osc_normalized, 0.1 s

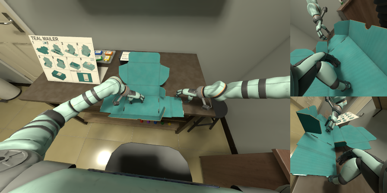R 464 -182 41, 5 13 -99, 50 85 14, 44, tips 13 11 104, 17 67 105, 4 67 105. L 430 99 15, 1 -2 -100, -25 97 -2, 56, tips 13 -4 104, 18 -73 106, 4 -73 105. Base. Head 6 50. Camera 129 6 559, 54 7 -84, 10 -99 -1

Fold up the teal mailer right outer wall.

[-0.045, -0.024, 0.009, 0.085, -0.052, 0.018, -0.08, 0.000, 0.000, 0.000, 0.000, 0.000, 0.000, 0.000, 0.000, 0.000, 0.000, 0.000, 0.000, 0.000, 0.000, 0.000, -0.02, 0.000, 0.000, 0.000, 0.000, 0.000, 0.000, 0.000, 0.000, 0.000, 0.000, 0.000, 0.000, 0.000, 0.000]
